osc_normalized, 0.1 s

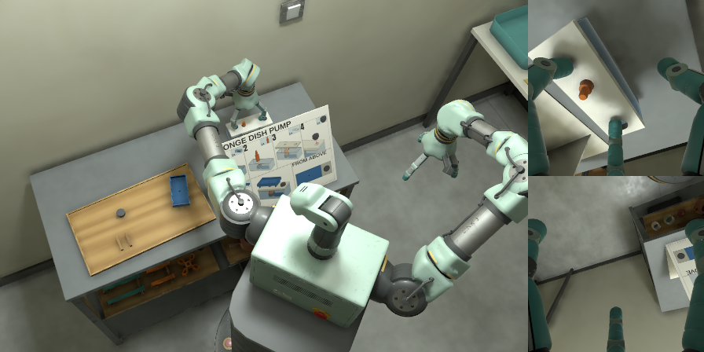R 480 -175 1141, 0 0 -100, 0 100 0, 142, tips 0 -82 147, 71 41 147, -71 41 147. L 549 446 882, 0 0 -100, 66 75 0, 94, tips 0 55 147, 49 -28 146, -46 -28 146. Base. Camera -441 -21 2477, 44 17 -88, 43 -90 4

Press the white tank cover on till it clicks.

[0.000, 0.000, 0.000, 0.000, 0.000, 0.000, -1.00, 0.000, 0.000, 0.000, 0.000, 0.000, 0.000, 0.000, 0.000, 0.000, 0.003, -0.003, -0.003, 0.000, 0.000, 0.000, -0.32, 0.000, 0.000, 0.000, 0.000, 0.000, 0.000, 0.000, 0.000, 0.000, 0.000, 0.000, 0.000]
